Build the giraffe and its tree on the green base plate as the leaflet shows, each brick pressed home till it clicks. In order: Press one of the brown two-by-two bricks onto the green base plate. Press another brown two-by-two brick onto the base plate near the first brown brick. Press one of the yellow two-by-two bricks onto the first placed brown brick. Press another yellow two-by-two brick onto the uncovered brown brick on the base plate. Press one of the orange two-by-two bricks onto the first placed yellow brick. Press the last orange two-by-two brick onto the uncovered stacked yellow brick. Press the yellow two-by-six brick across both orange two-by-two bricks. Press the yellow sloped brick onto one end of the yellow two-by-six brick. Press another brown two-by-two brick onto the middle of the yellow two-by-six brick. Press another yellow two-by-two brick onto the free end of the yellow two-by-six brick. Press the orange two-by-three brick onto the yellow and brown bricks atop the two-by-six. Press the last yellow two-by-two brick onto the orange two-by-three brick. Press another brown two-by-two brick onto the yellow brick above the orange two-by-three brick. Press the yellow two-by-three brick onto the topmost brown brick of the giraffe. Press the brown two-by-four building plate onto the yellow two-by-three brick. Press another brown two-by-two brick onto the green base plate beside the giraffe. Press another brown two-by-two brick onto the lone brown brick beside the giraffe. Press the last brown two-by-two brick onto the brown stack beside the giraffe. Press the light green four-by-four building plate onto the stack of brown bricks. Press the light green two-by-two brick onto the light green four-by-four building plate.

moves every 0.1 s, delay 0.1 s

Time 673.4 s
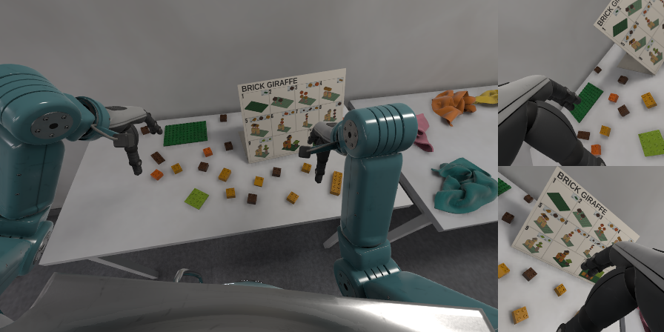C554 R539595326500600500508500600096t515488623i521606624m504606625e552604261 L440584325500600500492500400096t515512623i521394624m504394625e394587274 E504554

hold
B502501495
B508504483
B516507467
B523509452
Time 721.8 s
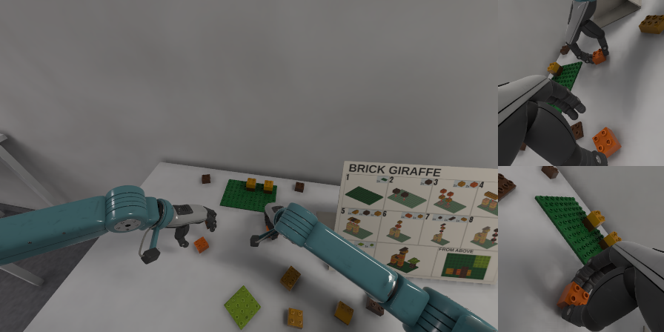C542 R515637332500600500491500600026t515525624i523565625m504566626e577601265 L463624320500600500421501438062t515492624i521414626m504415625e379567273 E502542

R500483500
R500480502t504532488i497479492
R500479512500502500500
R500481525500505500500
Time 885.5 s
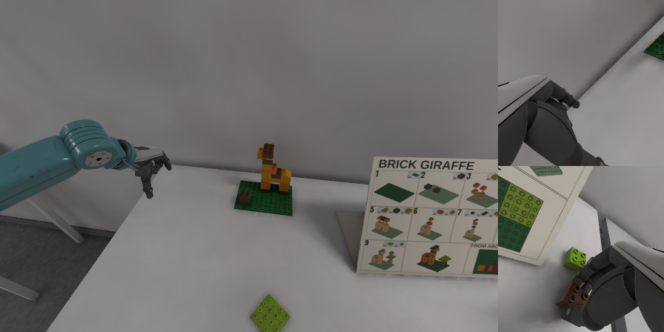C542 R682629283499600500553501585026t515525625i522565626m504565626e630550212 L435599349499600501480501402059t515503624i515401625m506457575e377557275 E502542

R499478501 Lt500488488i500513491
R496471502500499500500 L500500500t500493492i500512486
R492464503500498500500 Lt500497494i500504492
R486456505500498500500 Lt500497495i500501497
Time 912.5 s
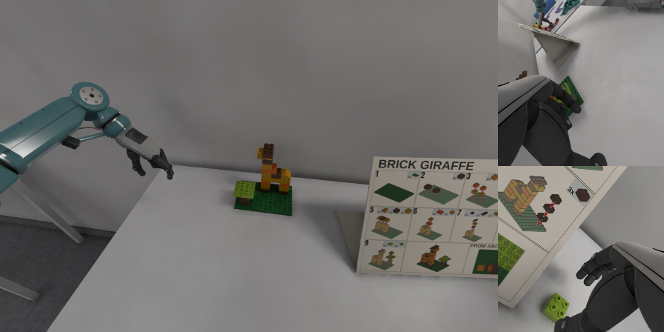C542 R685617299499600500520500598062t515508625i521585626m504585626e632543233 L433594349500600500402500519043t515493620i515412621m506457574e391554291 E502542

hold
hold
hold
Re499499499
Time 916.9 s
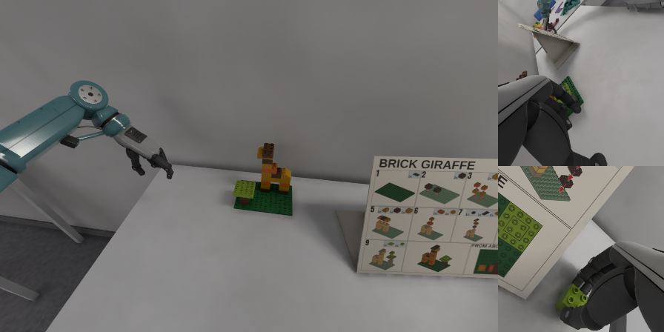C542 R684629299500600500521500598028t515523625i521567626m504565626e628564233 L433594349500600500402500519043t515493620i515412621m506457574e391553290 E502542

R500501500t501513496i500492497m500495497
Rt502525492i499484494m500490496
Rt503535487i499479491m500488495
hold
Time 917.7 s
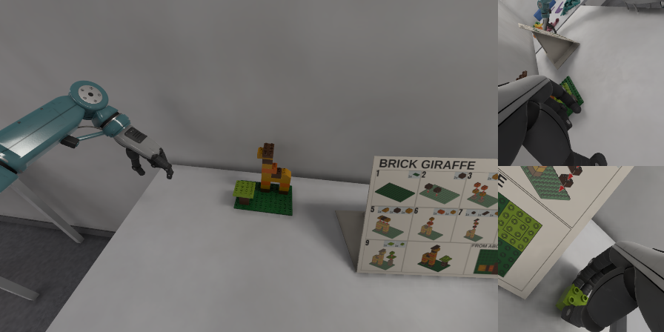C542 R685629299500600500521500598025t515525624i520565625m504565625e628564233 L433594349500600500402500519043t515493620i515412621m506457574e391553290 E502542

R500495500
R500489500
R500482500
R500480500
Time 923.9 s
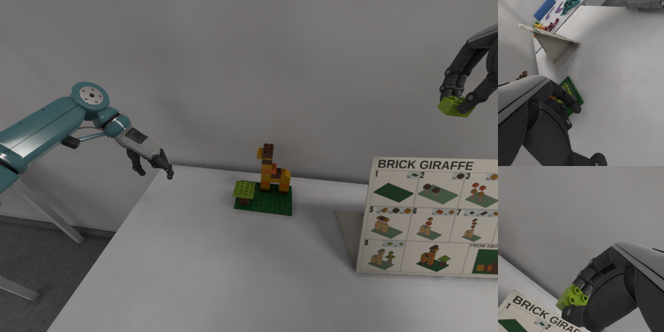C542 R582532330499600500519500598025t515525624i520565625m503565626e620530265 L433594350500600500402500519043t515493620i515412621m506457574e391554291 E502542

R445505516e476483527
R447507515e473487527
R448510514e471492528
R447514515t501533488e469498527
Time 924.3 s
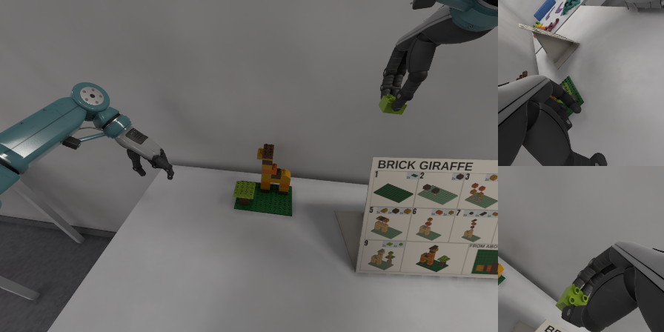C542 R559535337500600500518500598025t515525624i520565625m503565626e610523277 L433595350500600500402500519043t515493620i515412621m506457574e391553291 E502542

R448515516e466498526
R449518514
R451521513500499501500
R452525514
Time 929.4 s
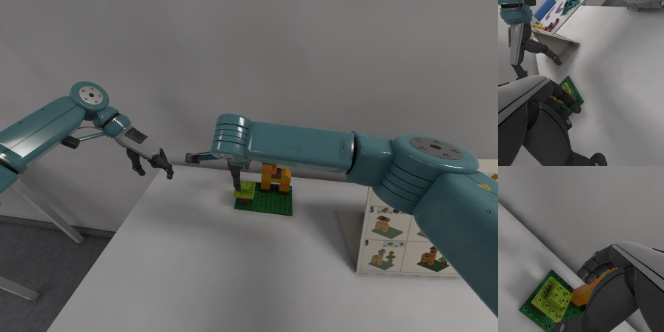C542 R492593347503600502515498599070t515504624i521589625m504589625e557548301 L433594349500600500402500519043t515493620i515412621m506457574e391554291 E502542

R495470465
R496478470e498486501
R497487479e498486501
R499495490e499492500
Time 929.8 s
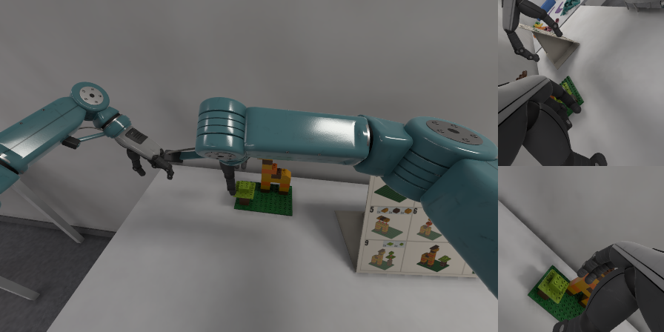C542 R490582335503600502515498599070t515504624i521589625m504589625e558541301 L433594349500600500402500519043t515493620i515412621m506457574e391554291 E502542

hold
hold
hold
hold
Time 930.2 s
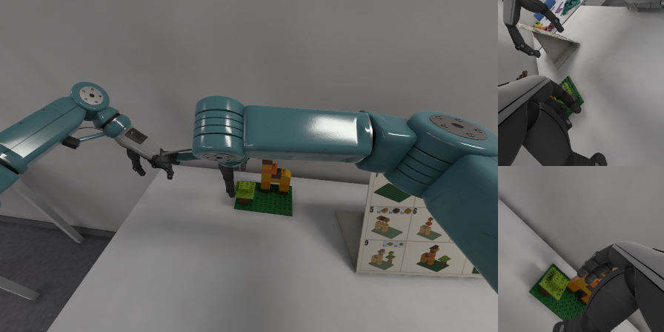C542 R490581332503600501515498599070t515504624i521589625m504589625e558539301 L433594350500600500402500519043t515493620i515412621m506457574e391554291 E502542

hold
hold
hold
hold
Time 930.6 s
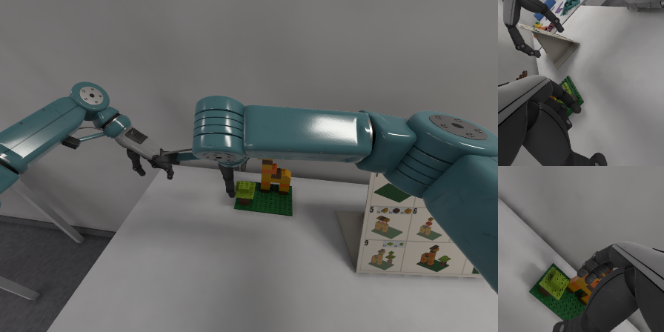C542 R490581332503600501515498599070t515504624i521589625m504589625e558539301 L433594350500600500402500519043t515493620i515412621m506457574e391554291 E502542

hold
hold
hold
hold
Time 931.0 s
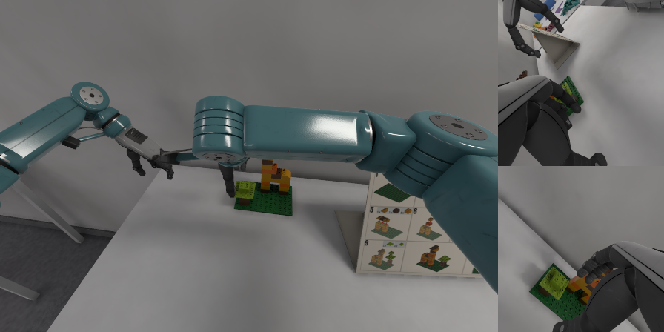C542 R490581332503600501515498599070t515504624i521589625m504589625e558539301 L433594350500600500402500519043t515493620i515412621m506457574e391554291 E502542

done
